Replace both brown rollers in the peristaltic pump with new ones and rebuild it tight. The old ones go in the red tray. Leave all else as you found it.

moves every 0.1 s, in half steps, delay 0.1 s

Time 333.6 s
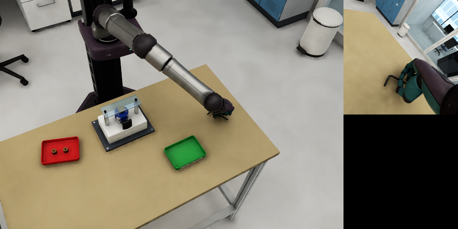C552 R574806491499600500568501574000t518537606i519552608m506543565r490541558l479540553e489726515

R497376500m500501498r500501499
R497358500
R499348501
R497352503m500501499r499501499l500501499
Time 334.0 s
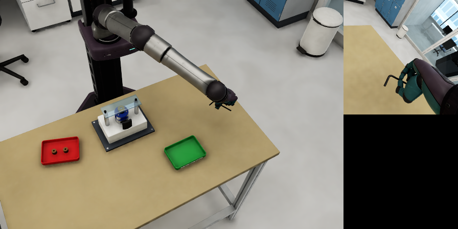C552 R574785491499600500568501574000t518537606i519552608m506544563r490542557l478541551e487717518

R496364504
R492386503501504501500
R487412501501510501500
R467442496501522501500
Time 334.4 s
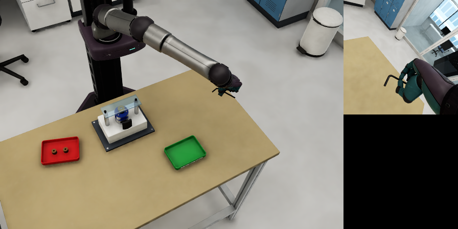C552 R574766491499600500569501572000t518537606i519552608m506545562r490542556l478542551e486710521

R441466492500534500500
R409482486501554499500
R384492483501572499500
R367498481503592500500
